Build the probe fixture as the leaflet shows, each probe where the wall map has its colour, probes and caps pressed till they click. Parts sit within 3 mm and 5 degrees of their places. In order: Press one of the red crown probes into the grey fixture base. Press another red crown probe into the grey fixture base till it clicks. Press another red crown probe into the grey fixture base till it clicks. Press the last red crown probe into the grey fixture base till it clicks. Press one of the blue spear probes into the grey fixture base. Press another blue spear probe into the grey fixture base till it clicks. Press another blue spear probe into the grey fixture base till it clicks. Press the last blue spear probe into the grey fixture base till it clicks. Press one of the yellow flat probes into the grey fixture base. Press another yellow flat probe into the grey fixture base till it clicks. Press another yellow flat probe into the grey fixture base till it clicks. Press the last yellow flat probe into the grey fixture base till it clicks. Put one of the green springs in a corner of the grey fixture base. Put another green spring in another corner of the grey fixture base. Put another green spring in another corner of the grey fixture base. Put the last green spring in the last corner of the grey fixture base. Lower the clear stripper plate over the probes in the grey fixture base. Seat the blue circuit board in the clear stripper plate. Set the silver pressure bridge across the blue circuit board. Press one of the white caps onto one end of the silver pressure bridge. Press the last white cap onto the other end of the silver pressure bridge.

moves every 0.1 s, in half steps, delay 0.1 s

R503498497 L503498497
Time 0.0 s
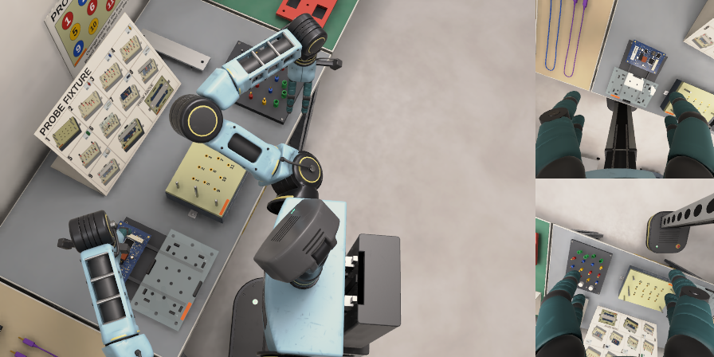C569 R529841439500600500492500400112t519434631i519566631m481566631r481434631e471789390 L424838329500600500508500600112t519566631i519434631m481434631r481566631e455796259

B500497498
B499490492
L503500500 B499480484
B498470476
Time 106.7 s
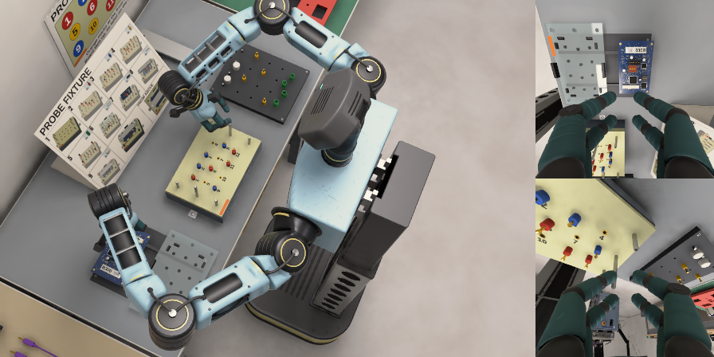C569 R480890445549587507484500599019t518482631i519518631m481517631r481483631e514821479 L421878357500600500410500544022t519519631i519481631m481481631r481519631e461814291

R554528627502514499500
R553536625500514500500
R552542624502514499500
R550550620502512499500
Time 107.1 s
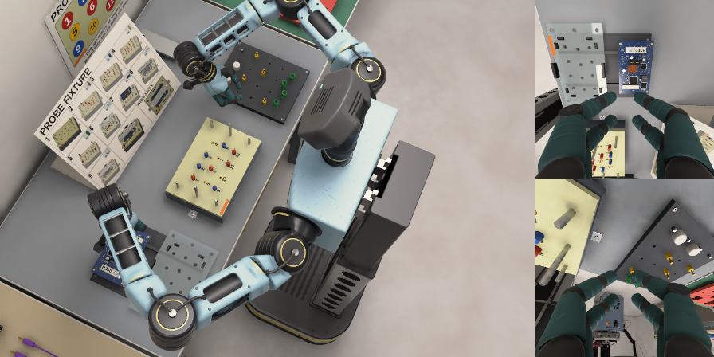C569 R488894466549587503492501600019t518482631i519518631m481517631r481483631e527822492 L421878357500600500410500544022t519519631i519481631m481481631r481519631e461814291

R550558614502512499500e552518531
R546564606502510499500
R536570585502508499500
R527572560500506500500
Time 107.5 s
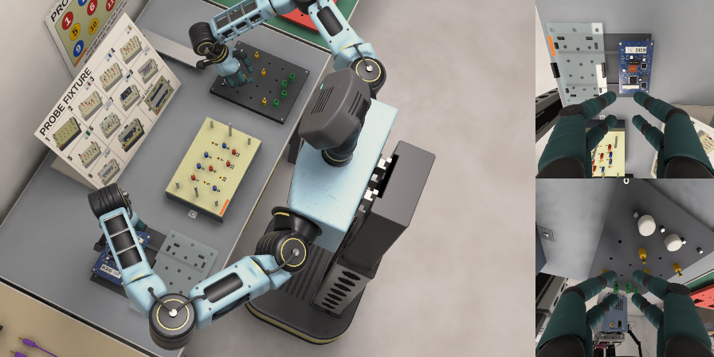C569 R496904484550587500499500600019t518482631i519518631m481517631r481483631e537825498 L421878357500600500410500544022t519519631i519481631m481481631r481519631e461815291

R516564534
R510552515
R504532505
hold
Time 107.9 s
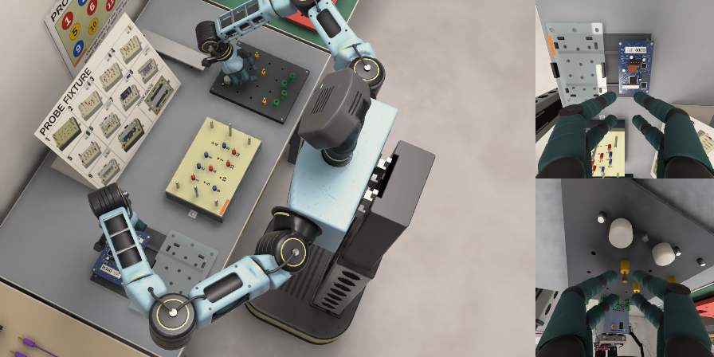C569 R499914490551586499501501600019t518482631i519518631m481517631r481483631e538830498 L421878357500600500410500544022t519519631i519481631m481481631r481519631e461815291

hold
hold
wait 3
Rt501505500i500496500m500495500r500504500
hold
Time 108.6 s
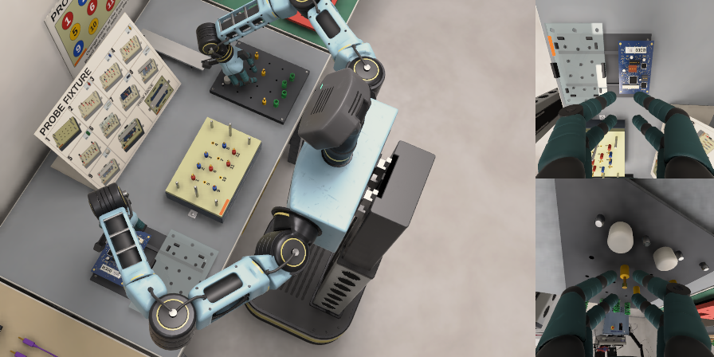C569 R499916490550587499501500600019t518483631i519518631m481517631r481483631e538831498 L421878357500600500410500544022t519519631i519481631m481481631r481519631e461815291

Rt500505500i500496500m500495500
Rt500505500i500496500m500495500r500504501
Rt500505500i500496500m500495500r500504501
Rt500501500i500501500m500495500
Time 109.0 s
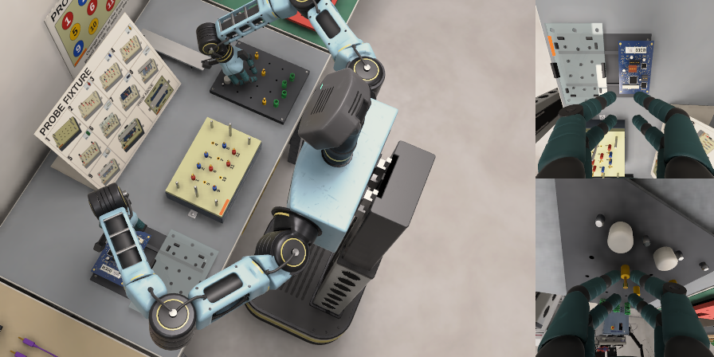C569 R499916490550587499501500600010t519488631i519514631m481511631r481488631e538831498 L421878357500600500410500544022t519519631i519481631m481481631r481519631e461815291

Rm500495500r500505500
Rm500495500r500506500
Rt500502500i500499500m500498500r500504500
Rt500513494i500481492m500484491r500517491
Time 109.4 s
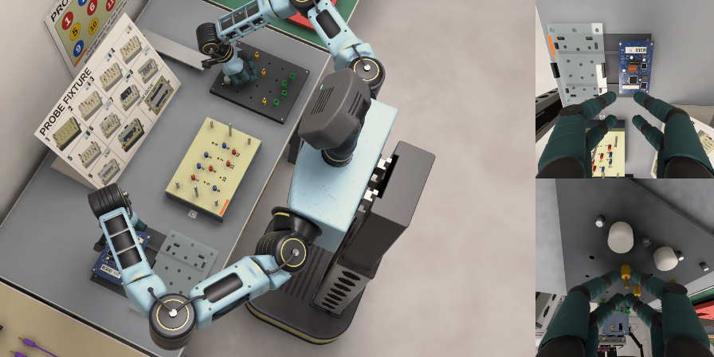C569 R499916490550587499501500600011t519488631i519515631m481506631r481492632e538831498 L421878357500600500410500544022t519519631i519481631m481481631r481519631e461815291

Rt500524487i500466480m500469477r500531477
Rt500530479i500457467m500460464r500539464
R502490499t500528481m500462466r500538466
R502472499m500462466
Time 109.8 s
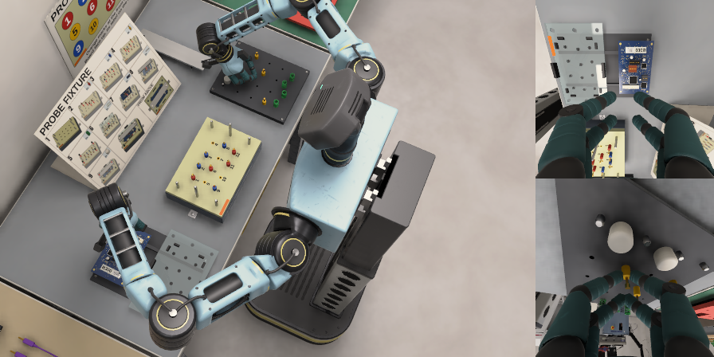C569 R499916490550586499501501600005t519492630i519513631m481504630r481495630e538831498 L421878357500600500410500544022t519519631i519481631m481481631r481519631e461815291

R498450486
R492430460500496500500
R485420432500492500500
R479414408502490499500
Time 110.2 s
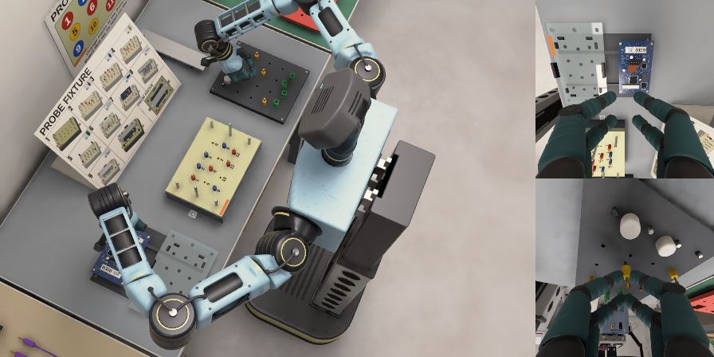C569 R498907487550587500500500600005t519492630i519513631m481504630r481495630e539828499 L421878357500600500410500544022t519519631i519481631m481481631r481519631e461815291

R474414395500490500500e458464478
R473418387499488498500e450462470
R472424380499488498500
R470430377499488498500
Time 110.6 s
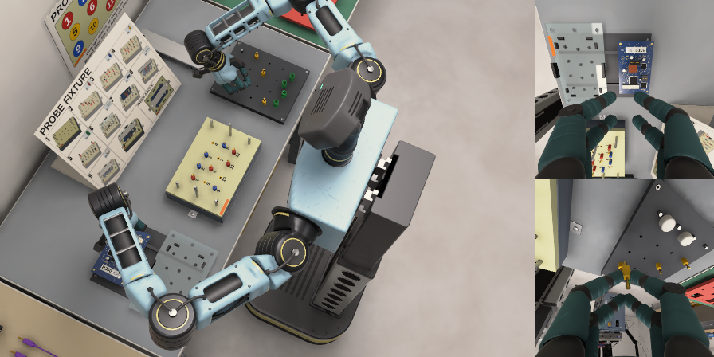C569 R493893470549587503493500600005t519492630i519513631m481504630r481495630e534822496 L421878357500600500410500544022t519519631i519481631m481481631r481519631e461814292

R470438372499488498500
R469446371499486498500
R470460366498486501500
R469476364498486501500e420492416
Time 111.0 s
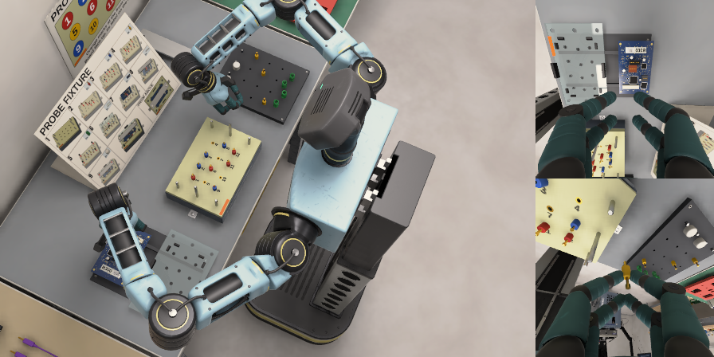C569 R487883449550586508486499599005t519492630i519513631m481504630r481495630e523818488 L421878357500600500410500544022t519519631i519481631m481481631r481519631e461814292

R469506369498486501500t500527483i500457466
R472540380498488501500
R479570404498490501500
R487586435498494501500
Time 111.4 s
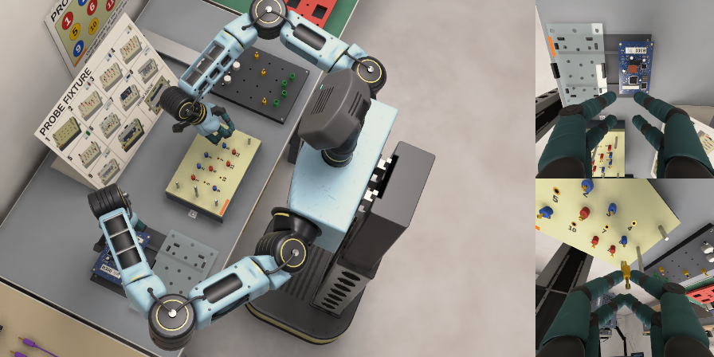C569 R482885428549586512478499597005t519492630i519513631m481504630r481495630e511818474 L421878357500600500410500544022t519519631i519481631m481481631r481519631e461814292

R494586465
R499572485
R502550495
hold
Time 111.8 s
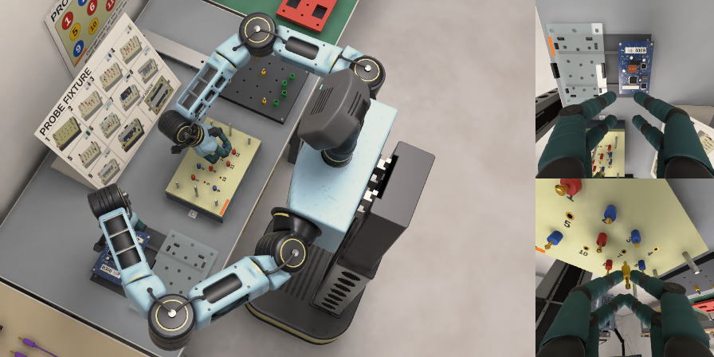C569 R480898421549586512476500597005t519492630i519513631m481504630r481495630e505826466 L421878357500600500410500544022t519519631i519481631m481481631r481519631e461814292

R502512499
hold
hold
hold
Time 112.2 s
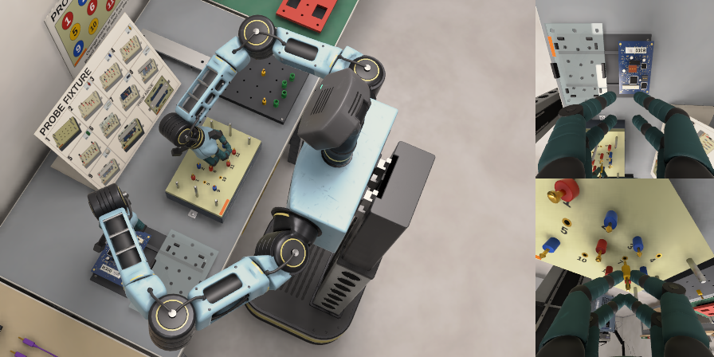C569 R480901421548587512476500597005t519492630i519513631m481504630r481495630e505828466 L421878357500600500410500544022t519519631i519481631m481481631r481519631e461814291

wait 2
R502502499
R502506499
R502510499
R503508501t500526484i500457465
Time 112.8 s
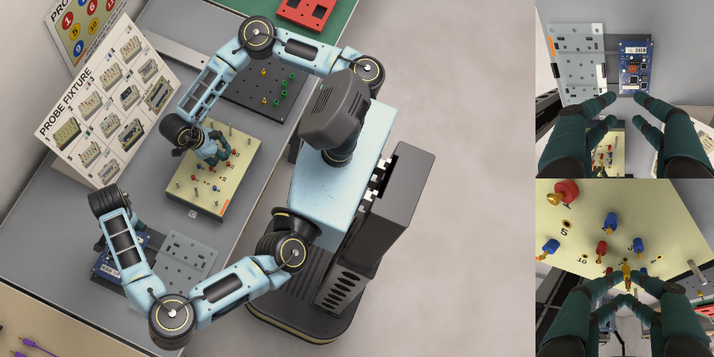C569 R480901421548587512476500597005t519492630i519513631m481504630r481495630e505828465 L421878357500600500410500544022t519519631i519481631m481481631r481519631e461814292

R505508502
R505506502
R505506502
R503506501
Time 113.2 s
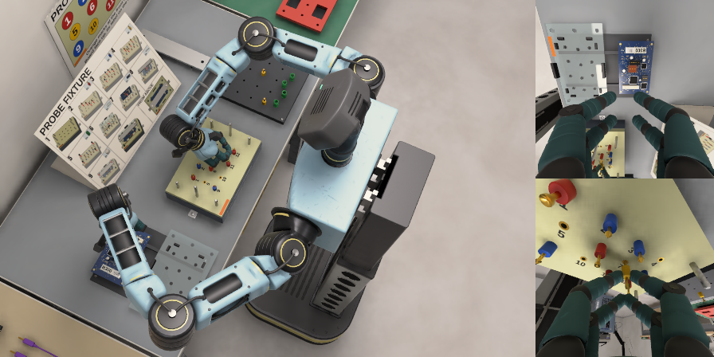C569 R480903421549587512476500597005t519492630i519513631m481504630r481495630e505829465 L421878357500600500410500544022t519519631i519481631m481481631r481519631e461814292

hold
hold
hold
R502508499
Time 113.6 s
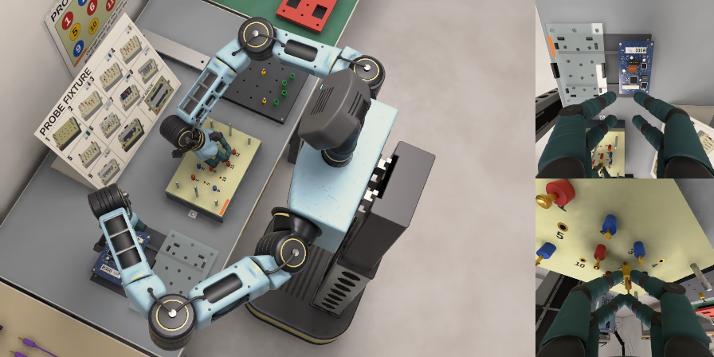C569 R480903421548587512476500597005t518492630i519513631m481504630r481495630e505829465 L421878357500600500410500544022t519519631i519481631m481481631r481519631e461814292

R504516498
R504520498
R504522498
hold
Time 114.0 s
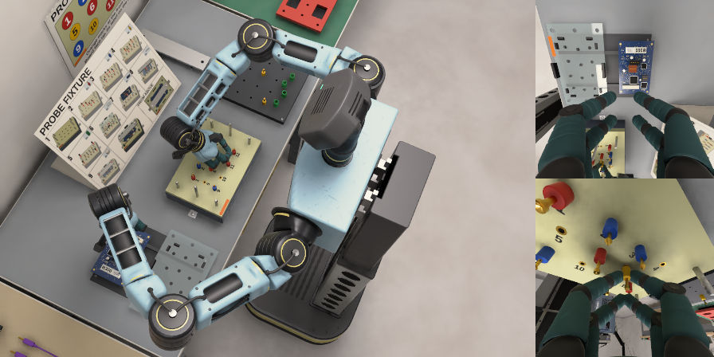C569 R480905421548587512476500597005t518492630i519513630m481504630r481495630e505830465 L421878357500600500410500544022t519519631i519481631m481481631r481519631e461814292

hold
hold
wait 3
R503508501
hold
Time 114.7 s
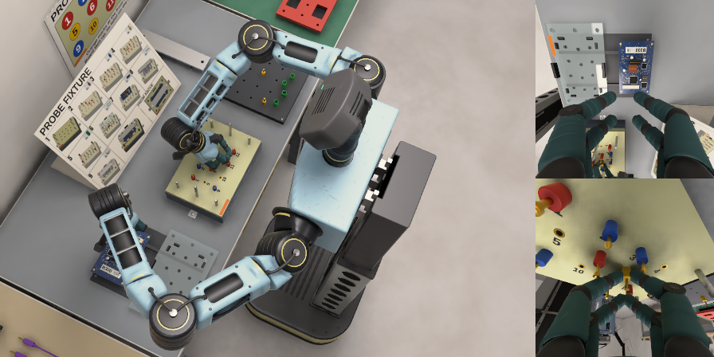C569 R480906421548587512476500597005t518492630i519513630m481504630r481495630e505831464 L421878357500600500410500544022t519519631i519481631m481481631r481519631e461814292

hold
Rt500514493i500475486m500478486r500522486
R503504501t501500500i500500501m500500499r500500501
R503502501t500498500i500502500m500502500r500498500
R503500501t500496500i500504500m500504500r500496500
Rt500493500i500506499m500509500r500491499
R503494501t500492500i500507500m500509500r500491500
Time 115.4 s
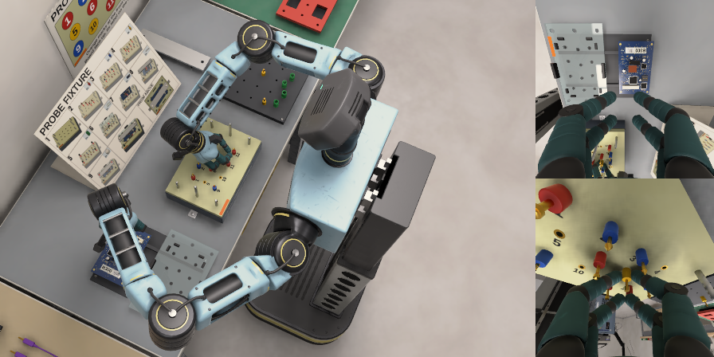C569 R480906421548587512476500597011t518489630i519516631m481508630r481492631e505831464 L421878357500600500410500544022t519519631i519481631m481481631r481519631e461814292

R504480500t500495501i500508500
R505460502i500501501m500505501r500494501
R509434514500502500500i500497501
R516414528500506500500i500495500e518446533
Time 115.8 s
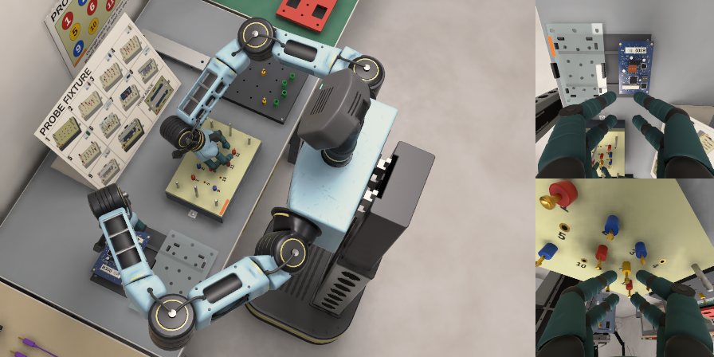C569 R480902421548587512476500597023t518483631i519522631m481516631r481484631e505830465 L421878357500600500410500544022t519519631i519481631m481481631r481519631e461814291

R527408556500512500500m500501500e536440558
R539414581499518498500i500498500e555448578
R550436605499524498500
R557458619501528497500
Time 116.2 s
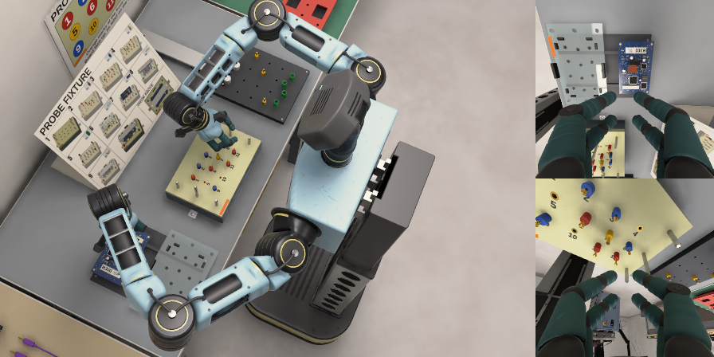C569 R484888430548587508483500599019t518483631i519518631m481517631r481482631e510821474 L421878357500600500410500544022t519519631i519481631m481481631r481519631e461814292

R560482626501530497500
R561498628501530497500
R560512626501530497500
R560524626501530497500e603508562
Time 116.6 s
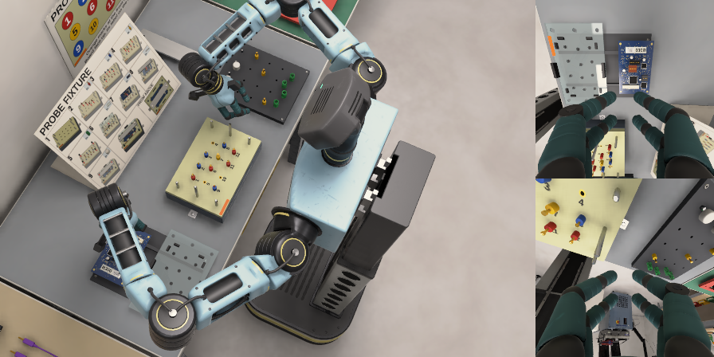C569 R493885451549587500500500600019t518483631i519518631m481518631r481482631e526818490 L421878357500600500410500544022t519519631i519481631m481481631r481519631e461814291

R560534626501530497500
R559544625502530499500
R557554619502528499500
R555562616502526499500
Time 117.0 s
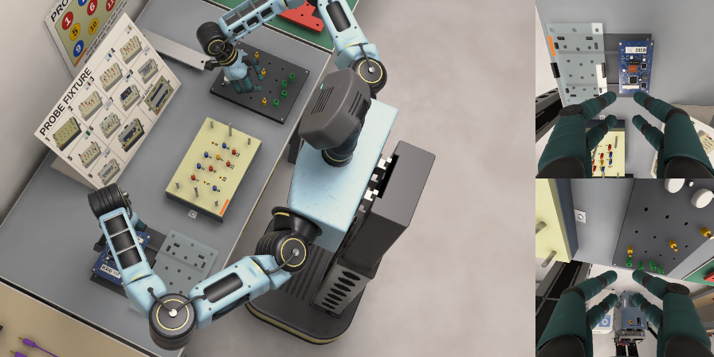C569 R503890471549587491517501598019t518483631i519518631m481518631r481482631e543820500 L421878357500600500410500544022t519519631i519481631m481481631r481519631e461814291

R552574610502524499500
R547582599502522499500
R540586579502518499500
R529584557503514501500
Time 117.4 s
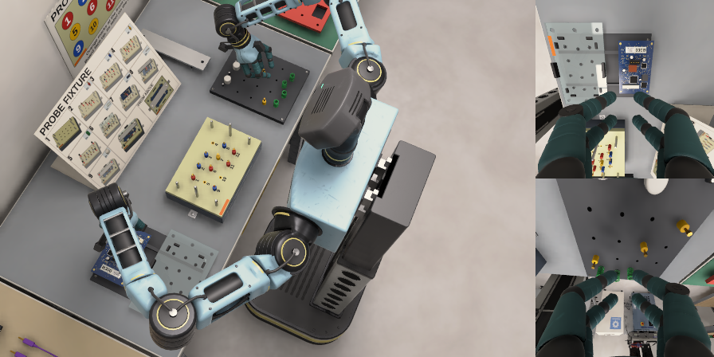C569 R511903488548586484531501595019t518483631i519518631m481518631r481482631e555825504 L421878357500600500410500544022t519519631i519481631m481481631r481519631e461814291

R518574533503508501500e493520499
R510558517
R505536506
hold
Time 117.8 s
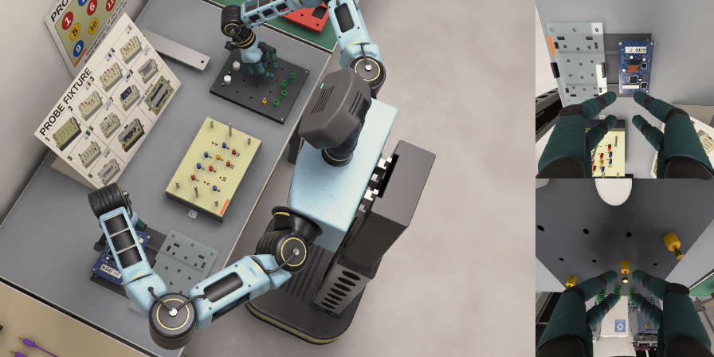C569 R513914494547586482536500593019t518483631i519518631m481518631r481482631e555829504 L421878357500600500410500544022t519519631i519481631m481481631r481519631e461814292

hold
hold
hold
hold
hold
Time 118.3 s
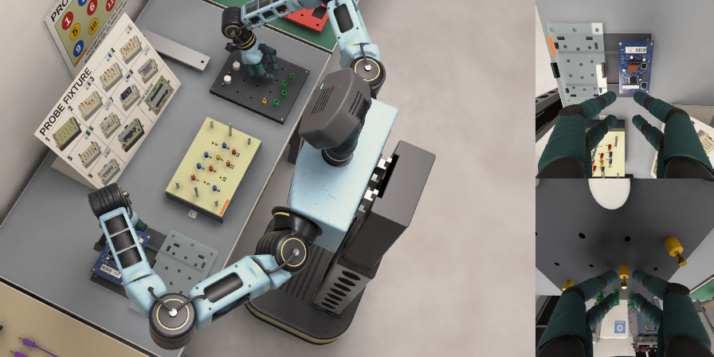C569 R513916494547587482536500593019t518483631i519518631m481518631r481482631e554830504 L421878357500600500410500544022t519519631i519481631m481481631r481519631e461814292

Rt500505500i500495500m500495500r500505500
hold
Ri500495500m500495500r500505500
Rt500505500i500495500m500495500r500505500
Rt500505500i500494500m500495500r500505500
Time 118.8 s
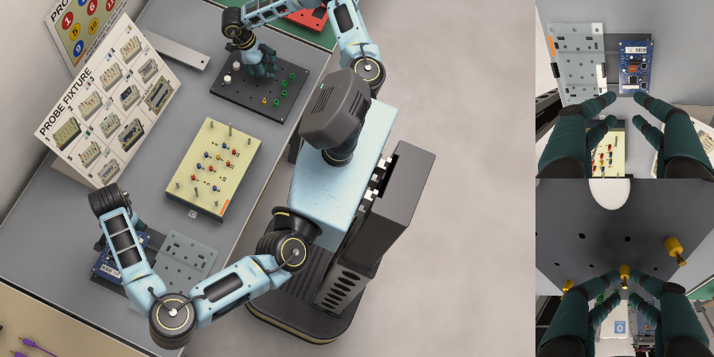C569 R513916494547587482536500593010t518487631i519513631m481513631r481487631e554830504 L421878357500600500410500544022t519519631i519481631m481481631r481519631e461814292

Rt501500500i500499500m500495500r500505500
Ri500500499m500495500r500505500
Rt500499499m500495500r500505500
Rt500508497i500488495m500492496r500508496
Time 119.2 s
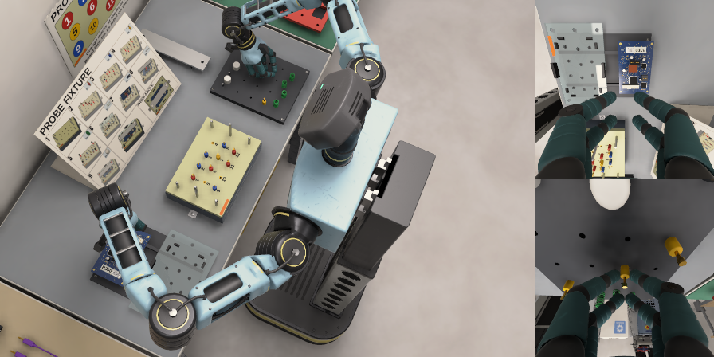C569 R513916494547587482536500593010t519487631i519513632m481508631r481492631e554830504 L421878357500600500410500544022t519519631i519481631m481481631r481519631e461814292

Rt500519491i500471485m500476485r500524485
Rt500529483i500459471m500464470r500536470
Rt500530481i500457466m500462467r500538467
R501490497
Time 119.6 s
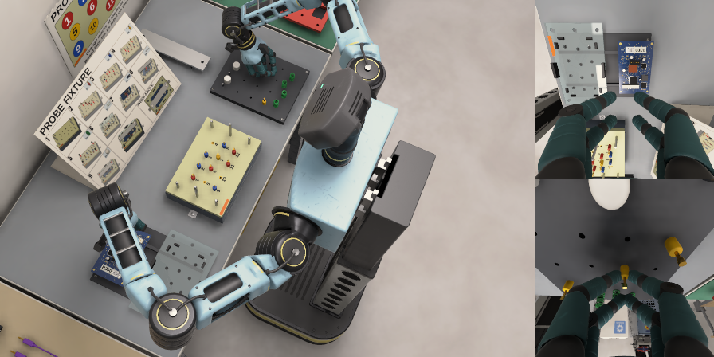C569 R513916494547587482536500593005t519490630i519511631m481505630r481495630e554830504 L421878357500600500410500544022t519519631i519481631m481481631r481519631e461814292

R501474497
R497454484
R489440459500502500500
R477432429500504500500
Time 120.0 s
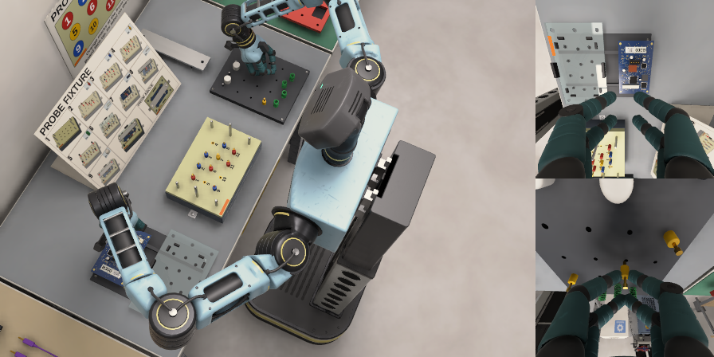C569 R513911493546587482536500593005t519490630i519511631m481505630r481495630e556829504 L421878357500600500410500544022t519519631i519481631m481481631r481519631e461814292

R469430406500506500500
R465432393499506498500e465476492
R463434385499506498500e452472487
R461438381499508498500
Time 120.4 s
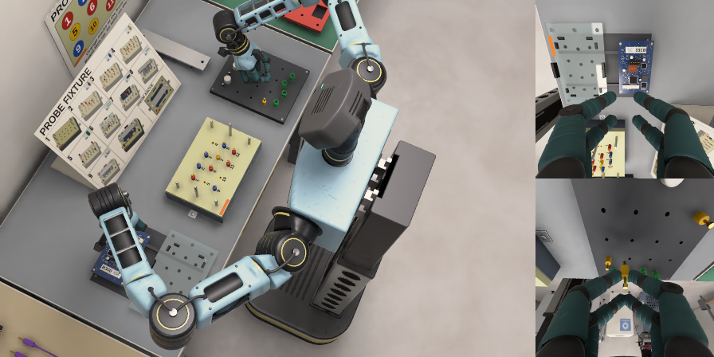C569 R507900478546587481538500592005t519490630i519511631m481505630r481495630e554825503 L421878357500600500410500544022t519519631i519481631m481481631r481519631e461814292

R462442378497508499500
R461448377497508499500
R459452376498508501500
R458456374498508501500
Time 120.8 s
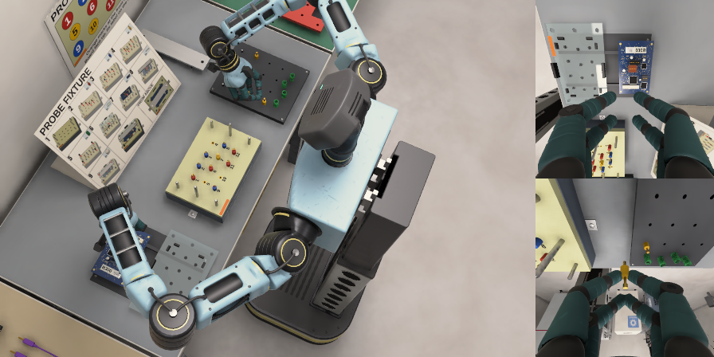C569 R500890458545587480542499591005t519490630i519511631m481505630r481495630e544821500 L421878357500600500410500544022t519519631i519481631m481481631r481519631e461815292

R460460373498508501500e419482456
R459466371497508499500e416484449
R458472369497508499500e414488441
R457484368497508499500e415494434
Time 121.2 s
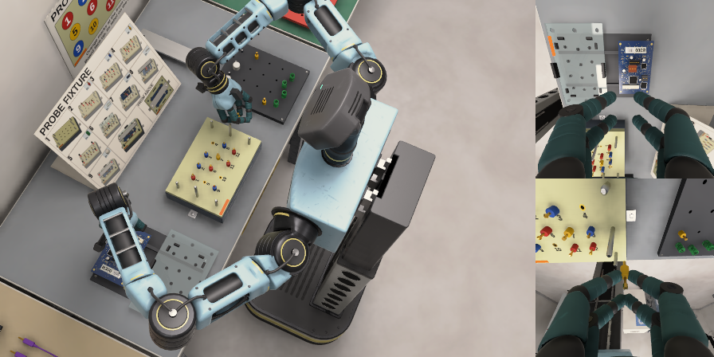C569 R493884437545587478545499589005t519490630i519511631m481505630r481495630e531818494 L421878357500600500410500544022t519519631i519481631m481481631r481519631e461815292

R457496368498508501500
R458516374498508501500
R461540381498508501500
R470562404
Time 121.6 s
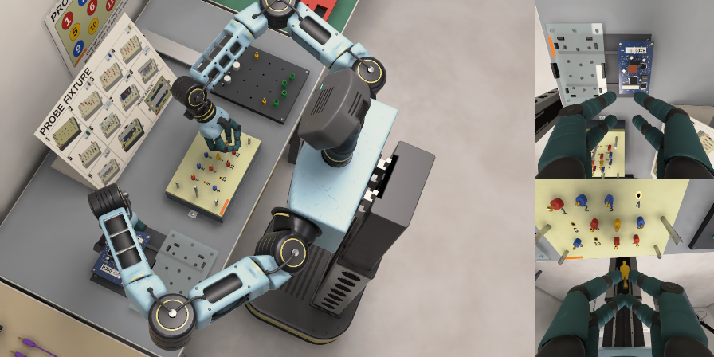C569 R485884416545586476549499587005t519490630i519511631m481505630r481495630e517818482 L421878357500600500410500544022t519519631i519481631m481481631r481519631e461814292

R481578432497506504500
R490578460
R496566482
R498546492499502503500
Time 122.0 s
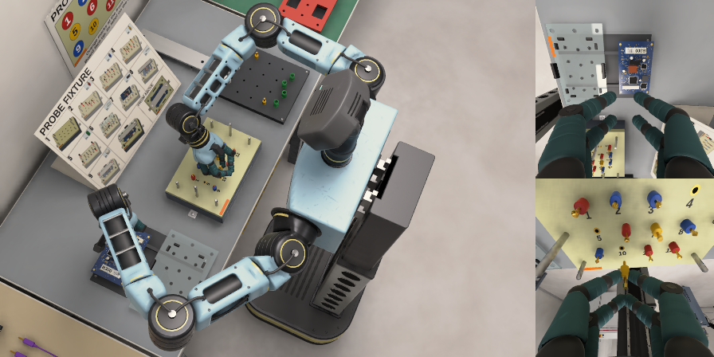C569 R482896405544586475551499586005t519490630i519511631m481505630r481495630e509825472 L421878357500600500410500544022t519519631i519481631m481481631r481519631e461814292

R501526497
hold
hold
hold
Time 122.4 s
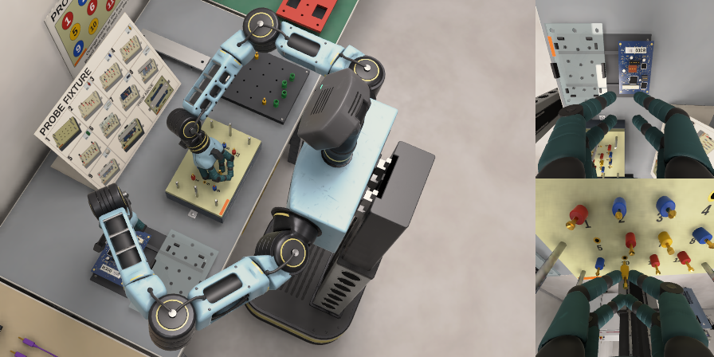C569 R481900404543587474551500586005t519490630i519511631m481505630r481495630e508828471 L421878357500600500410500544022t519519631i519481631m481481631r481519631e461814291

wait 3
R503504501
R501508502
R501510502
R503508501
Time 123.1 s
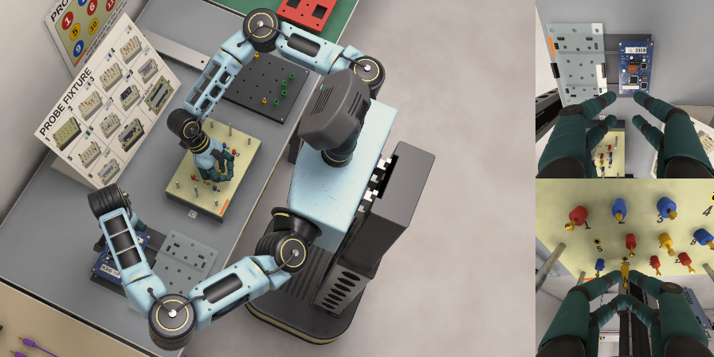C569 R481901404543587474551500586005t519490630i519511631m481505630r481495630e508828471 L421878357500600500410500544022t519519631i519481631m481481631r481519631e461814291

R504506500
R506506499
R506506499
R503506501
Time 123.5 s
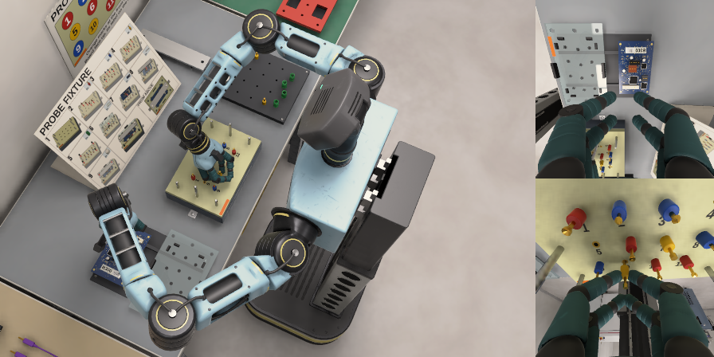C569 R481903404543587474551500586005t519490630i519511631m481505630r481495630e508829471 L421878357500600500410500544022t519519631i519481631m481481631r481519631e461814291

hold
Ri501457465
R503502501
hold
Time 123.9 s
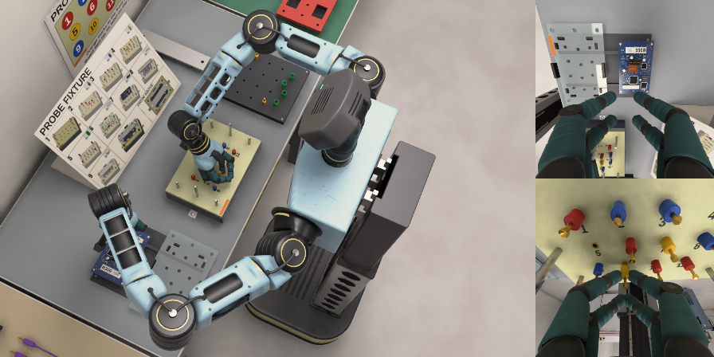C569 R481903404543587474552500586005t519490630i519511631m481505630r481495630e508830470 L421878357500600500410500544022t519519631i519481631m481481631r481519631e461814292

hold
R503508501
R502516499
R502522499
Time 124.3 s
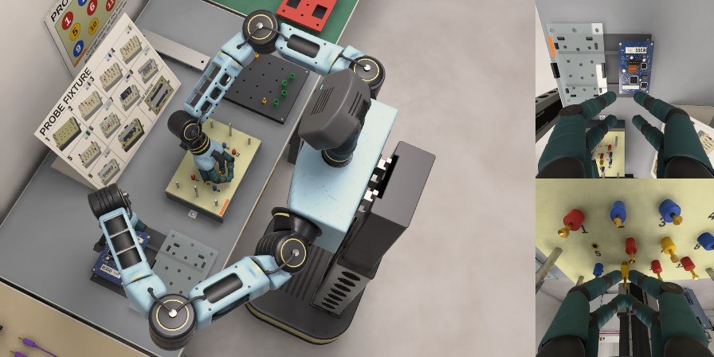C569 R481903404543587474552500586005t519490630i519511631m481505630r481495630e508830470 L421878357500600500410500544022t519519631i519481631m481481631r481519631e461814292

R502522499
R503520501
hold
hold
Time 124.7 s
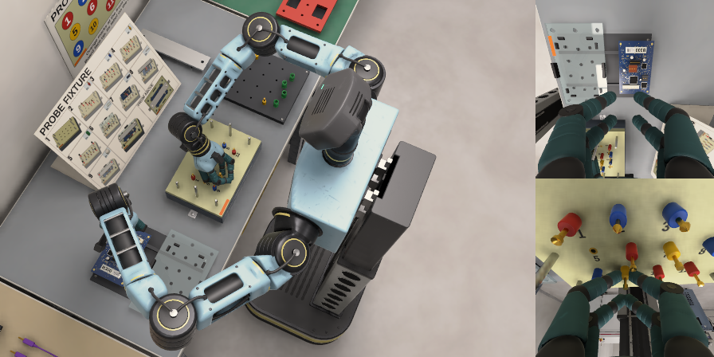C569 R481906404543587474552500586005t519490630i519511631m481505630r481495630e507831470 L421878357500600500410500544022t519519631i519481631m481481631r481519631e461814292

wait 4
R503506501t500515493i501475486m500478487r500521487
R503504501t501500500i500499500m500501500r500501500
R503502501t500498500i500502500m500502500r500498500
R503500501t500496500i500504500m500504500r500496500
